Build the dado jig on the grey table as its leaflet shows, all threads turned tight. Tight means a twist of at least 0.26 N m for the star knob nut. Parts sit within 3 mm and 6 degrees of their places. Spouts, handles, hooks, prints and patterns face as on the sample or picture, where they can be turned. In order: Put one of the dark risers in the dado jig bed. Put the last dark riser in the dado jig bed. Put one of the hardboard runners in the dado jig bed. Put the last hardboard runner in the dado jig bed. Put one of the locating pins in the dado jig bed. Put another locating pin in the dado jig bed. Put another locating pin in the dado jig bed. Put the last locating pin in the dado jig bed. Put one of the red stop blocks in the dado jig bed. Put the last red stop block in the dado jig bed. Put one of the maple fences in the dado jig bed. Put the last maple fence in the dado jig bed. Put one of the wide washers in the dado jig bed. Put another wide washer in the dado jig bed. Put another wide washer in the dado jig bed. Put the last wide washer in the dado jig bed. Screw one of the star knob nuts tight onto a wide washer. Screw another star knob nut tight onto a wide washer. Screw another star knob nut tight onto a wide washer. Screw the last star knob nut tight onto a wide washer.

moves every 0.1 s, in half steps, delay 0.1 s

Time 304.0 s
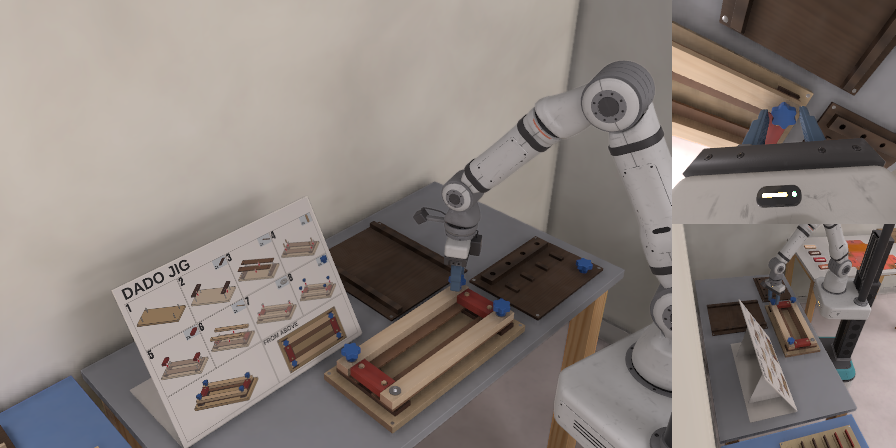C533 R556749572500600500521500598044e611625535

R500500500500394500500
R500500500500388500500
R502500500500386500500
R502500500500386500500
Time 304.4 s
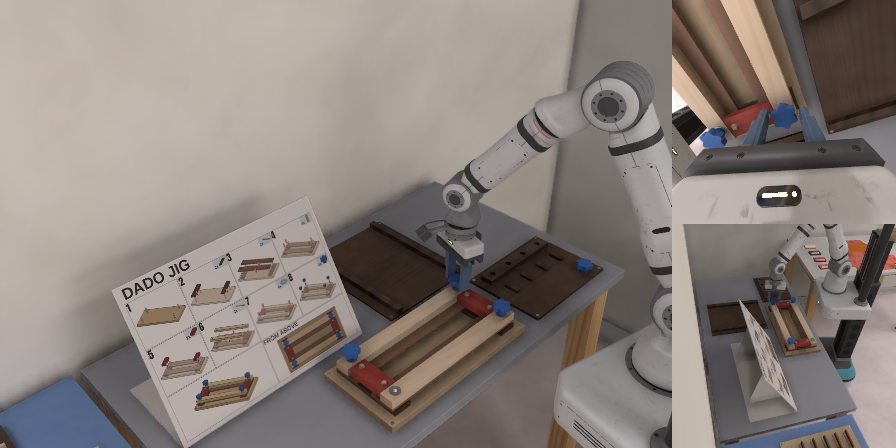C533 R556749572500600500447500585044e611625535

R500500500500386500500
R500500500500386500500
R500500500500386500500
R500498500500386500500
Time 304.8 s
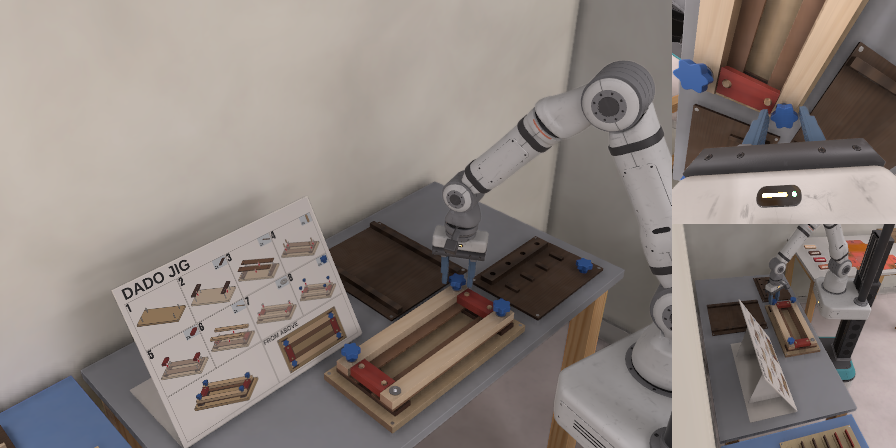C533 R556749572500600500402500518044e611625535

R500498500500386498500
R500500500500386498500
R500500500500386500500
R500500500500386500500
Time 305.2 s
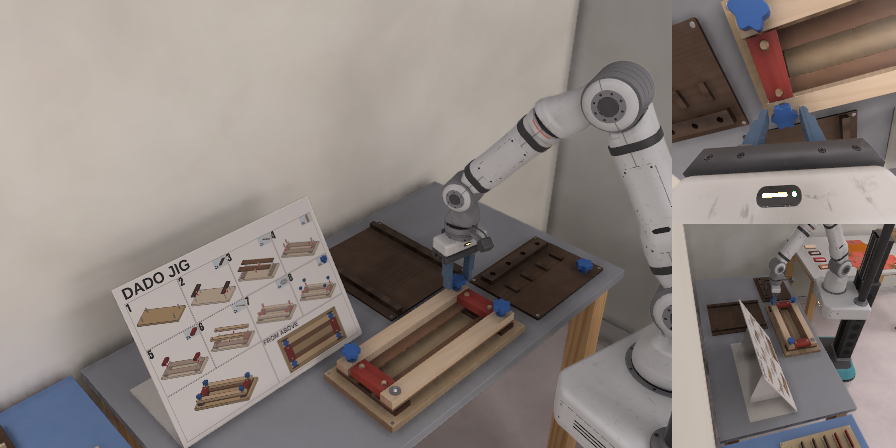C533 R556749572501600500415501448044e610625535

R500500500500386500500
R500500500500384500500
R500500500500386500500
R500498500500386500500
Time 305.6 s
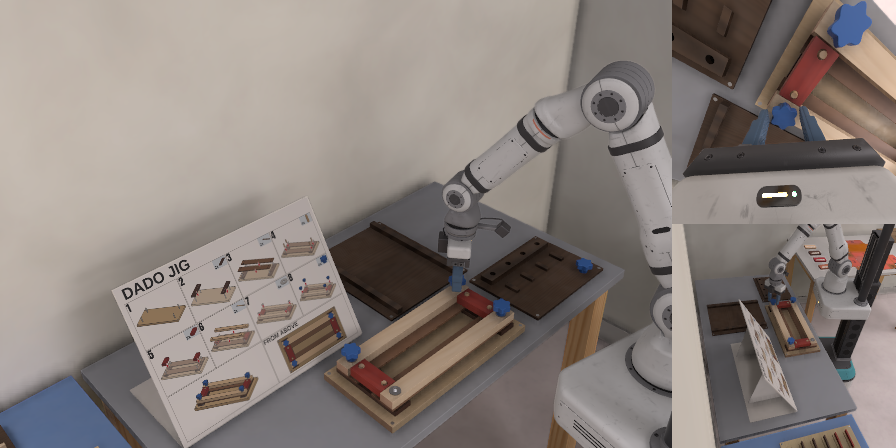C533 R556749572500600500493500400044e611625535

R500500500500386500500
R500500500500386500500
R500500500500386500500
R500498500500386500500
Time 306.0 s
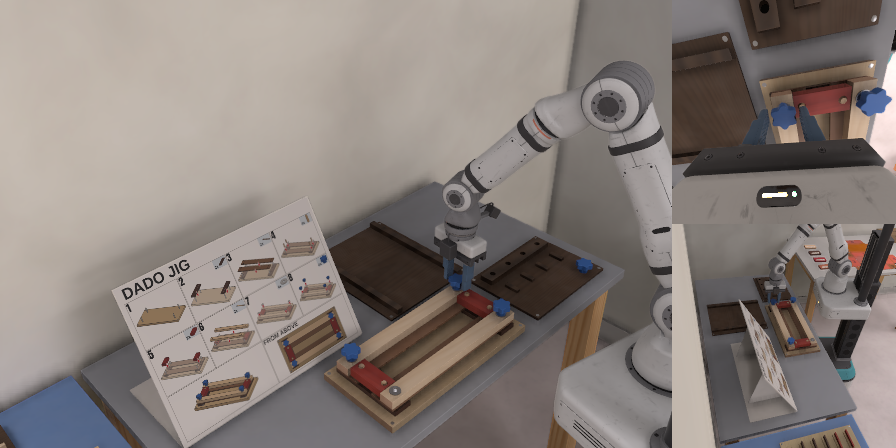C533 R556749572500600500569500427044e611625535

R500500500500388500500
R500500500500396500500
R500500500502412500500
R500498500502448500500
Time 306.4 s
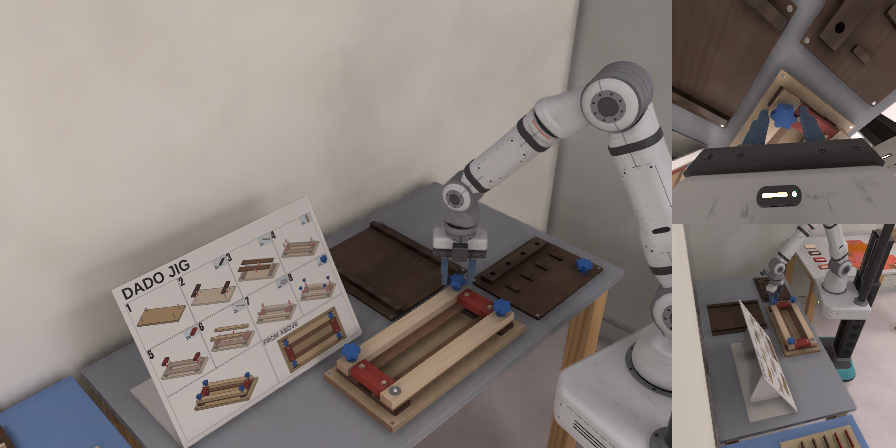C533 R556749572500600500599500489044e610625535

R500498498500482500500
R500500500
hold
hold
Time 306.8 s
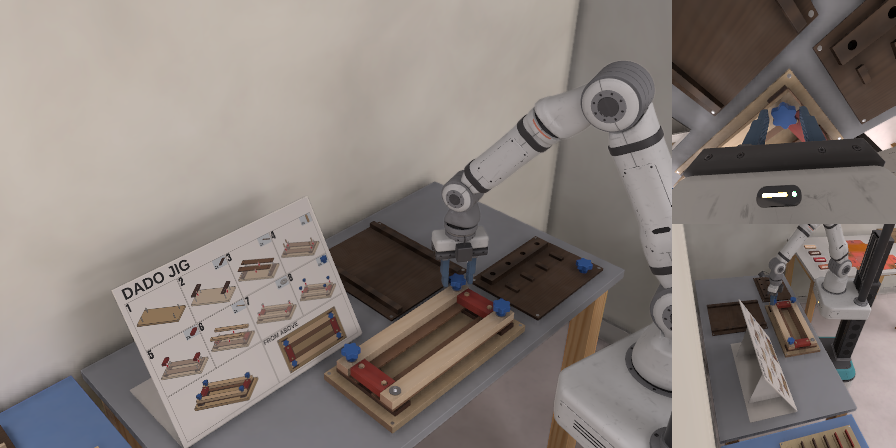C533 R556749572500600500599500512044e611625535

hold
R500500500500502500487
R500500500500508500500
R500500500500538500500
R500500500500570500500
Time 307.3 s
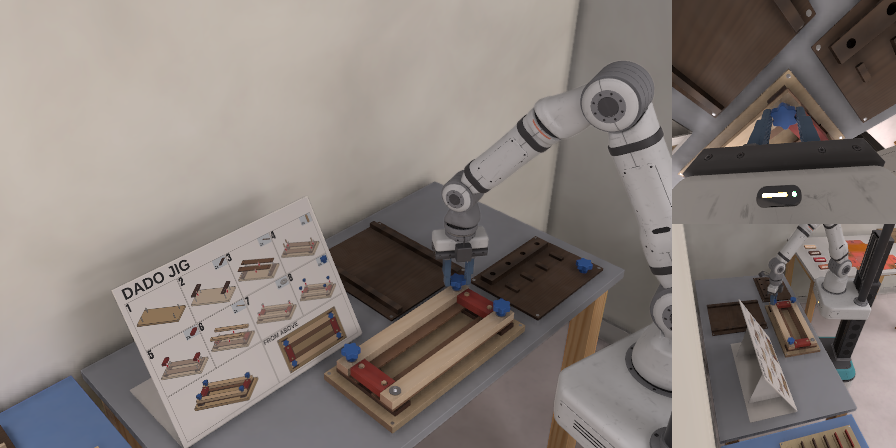C533 R556749572500600500600500506034e610625535

R500500500500594500500
R500500500500606500500
R500500500500612500500
R500500500500614500500
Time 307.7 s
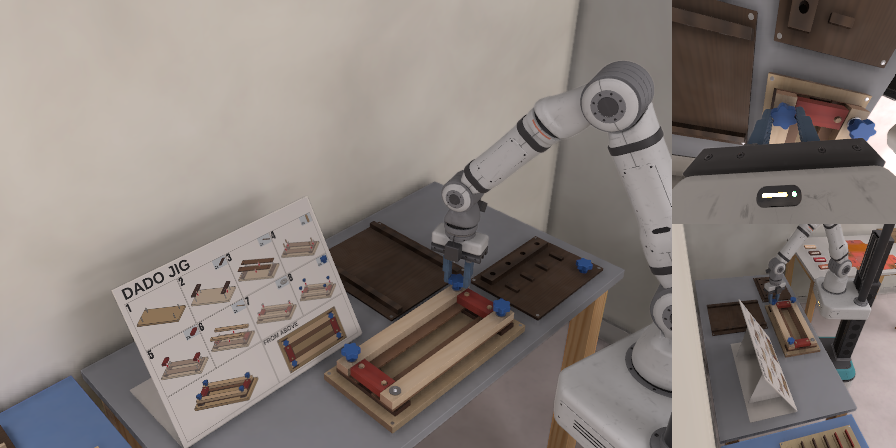C533 R556749572501600500581500441034e610625535

R500500500500616500500
R500500500500616500500
R500500500500614500500
R500500500500614500500
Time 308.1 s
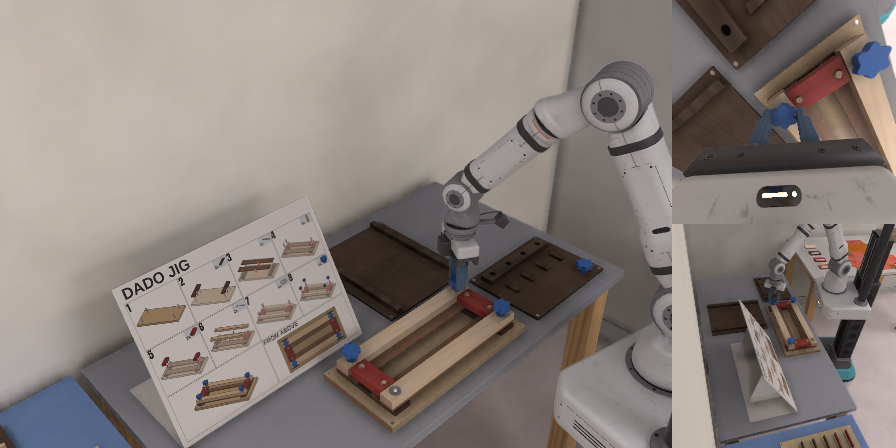C533 R556749572501600500509500400034e610625535

R500500500500614500500
R500500500500614500500
R500500500500614500500
R500500500500614500500
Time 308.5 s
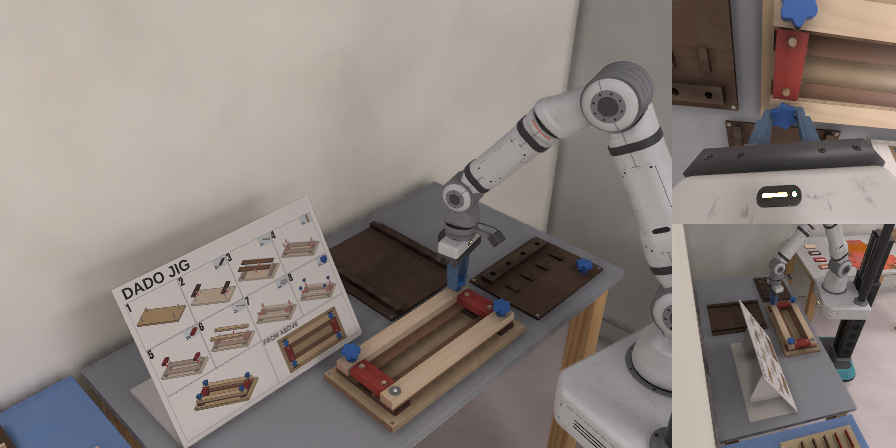C533 R556750572500600500433500426034e610625535

R500500500500614500500
R500500500500614500500
R500500500500614500500
R500502500500614500500
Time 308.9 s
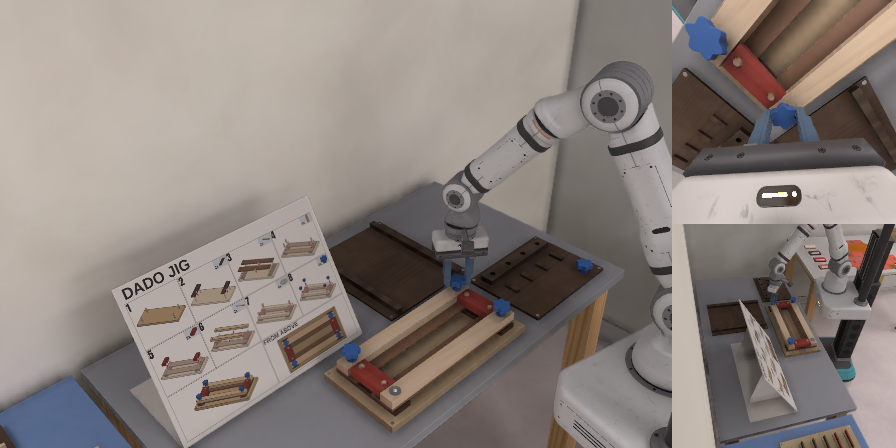C533 R556750572500600500400500500034e610625535

R500502500500616500500
R502502500500616500500
R502502500500614500500
R500502500500614500500
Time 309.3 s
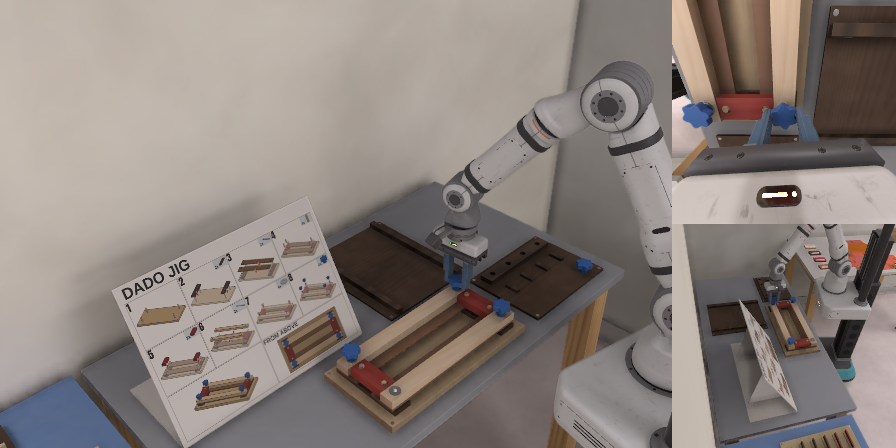C533 R556750572500600500433500574034e610625535

R500502500500614500500
R500502500500612500500
R500502500500602500500
R500502500500588500500
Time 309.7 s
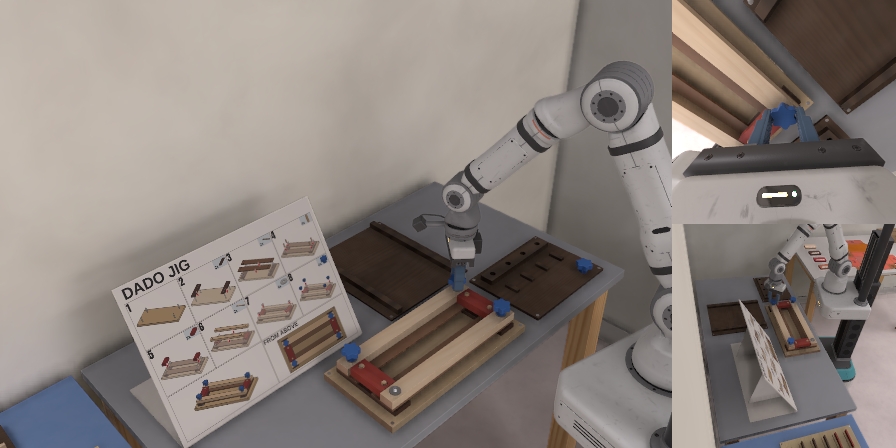C533 R556750572500600500509500600034e610625535

R500502500500552500500
R500502498500520500500
hold
hold
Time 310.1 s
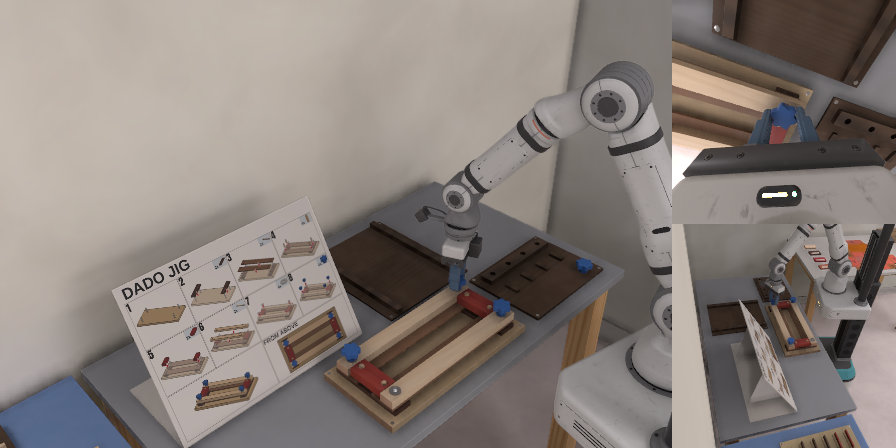C533 R556750572500600500540500592034e610625535

R500502498500496500510
R500502500500492500500
R500502498500472500500
R500500500500446500500
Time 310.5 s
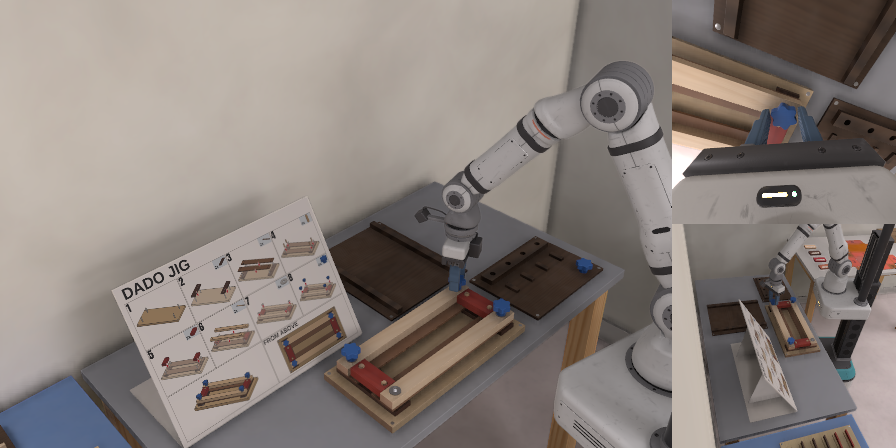C533 R556750572500600500536500593043e610626535

R500498500500418500500
R500500500500398500500
R500500500500388500500
R502500500500386500500
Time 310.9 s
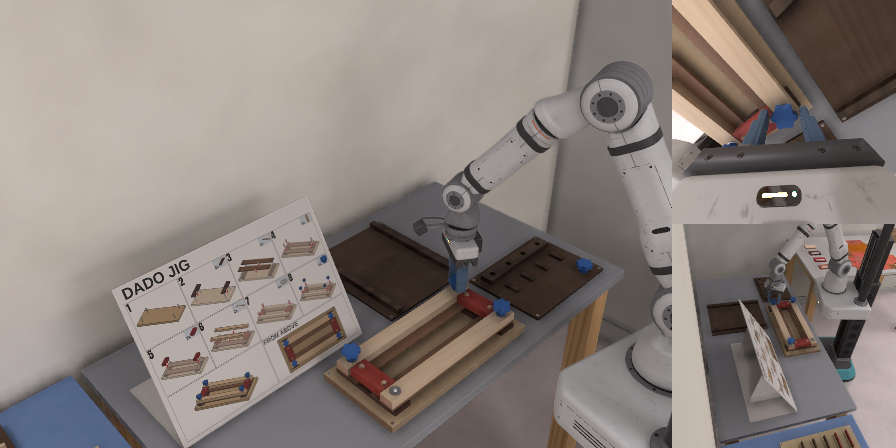C533 R556750572500600500484500599044e610626535

R502498500500386500500
R500500500500386500500
R500500500500386500500
R500500500500386500500
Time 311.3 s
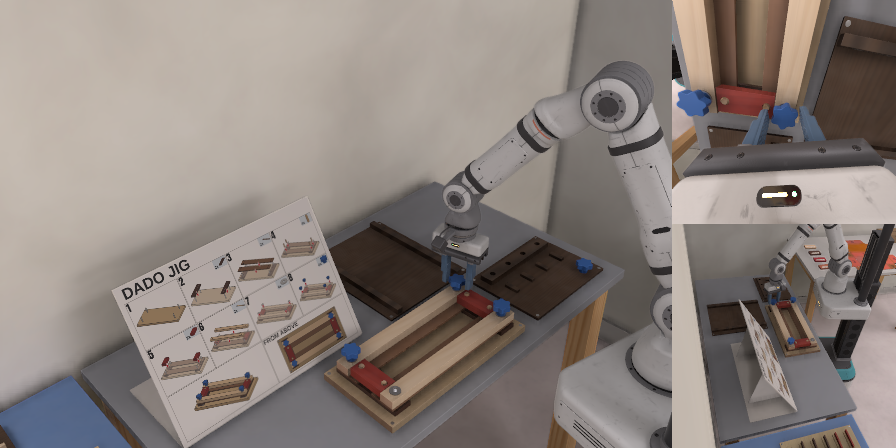C533 R556750572500600500411500546044e610625535

R500500500500386500500
R500500500500386500500
R500500500500386500500
R500498500500386500500
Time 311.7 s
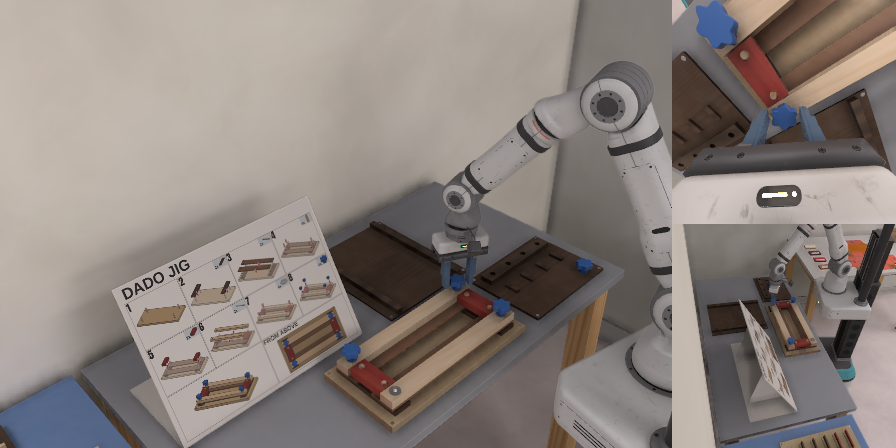C533 R556750572500600500403500475044e610626535

R500498500500386500500
R500500500500386500500
R500500500502386500500
R500500500502386500500
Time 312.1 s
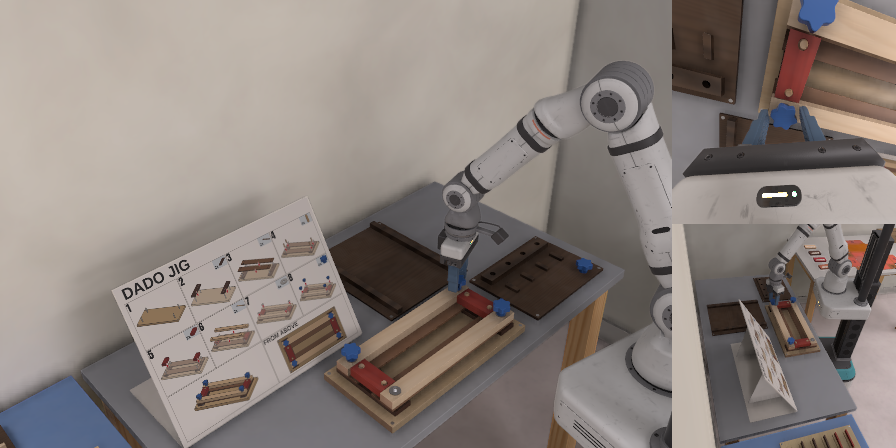C533 R556750572500600500463500407044e610626535

R500500500500386498500
R500500500500390498500
R500500500500408500500
R500498500500430500500
